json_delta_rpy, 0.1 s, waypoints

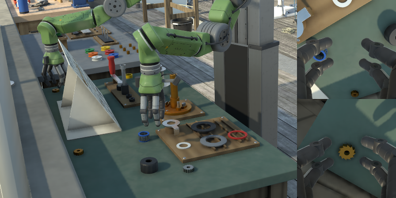R 511 -546 36, 0 0 -100, -35 94 0, 43, tips 18 -29 147, 18 30 147, -18 29 147, -18 -30 147. L 581 251 111, 0 0 -100, 77 64 0, 42, tips 18 29 147, 18 -29 147, -18 -29 147, -18 29 147. Base. Camera 1423 1375 686, -56 -76 -34, -79 61 -7

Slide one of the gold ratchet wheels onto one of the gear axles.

{"right": {"position": {"x": -2.8, "y": -0.2, "z": -13.8}, "rotation": {"roll": 0.3, "pitch": 0.2, "yaw": 0.2}, "thumb": {"thumb_x": 0.0, "thumb_y": 0.4, "thumb_z": -0.1}, "index": {"index_x": 0.0, "index_y": 0.1, "index_z": -0.1}, "middle": {"middle_x": 0.0, "middle_y": 0.1, "middle_z": -0.1}, "ring": {"ring_x": 0.0, "ring_y": -0.1, "ring_z": -0.1}}, "left": {"position": {"x": 0.2, "y": -0.1, "z": -0.1}, "rotation": {"roll": 0.1, "pitch": -0.2, "yaw": -0.4}, "grip": 0.33, "thumb": {"thumb_x": 0.0, "thumb_y": -0.2, "thumb_z": 0.2}, "index": {"index_x": 0.0, "index_y": -0.3, "index_z": 0.1}, "middle": {"middle_x": 0.0, "middle_y": -0.3, "middle_z": 0.1}, "ring": {"ring_x": 0.0, "ring_y": 0.3, "ring_z": 0.1}}, "base": {"forward": -0.4, "left": 0.1, "turn_left": 0.0}}
